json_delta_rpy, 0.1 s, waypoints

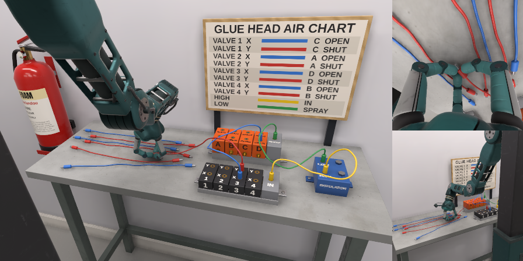R 468 123 6, 5 0 -100, 60 -80 3, 9, tips 0 -9 135, 14 8 136, -11 6 135. Base. Camera -189 -326 534, 80 35 -48, 37 -93 -5

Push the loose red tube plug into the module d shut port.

{"arm": {"position": {"x": -0.9, "y": 1.9, "z": 6.9}, "rotation": {"roll": 0.0, "pitch": 0.0, "yaw": -12.5}, "grip": 0.00, "thumb": {"thumb_x": 0.0, "thumb_y": 2.9, "thumb_z": -2.3}, "index": {"index_x": -9.0, "index_y": -5.0, "index_z": -5.4}, "middle": {"middle_x": 4.8, "middle_y": -2.3, "middle_z": -3.6}}, "base": {"forward": -0.1, "left": 0.0, "turn_left": 0.0}}
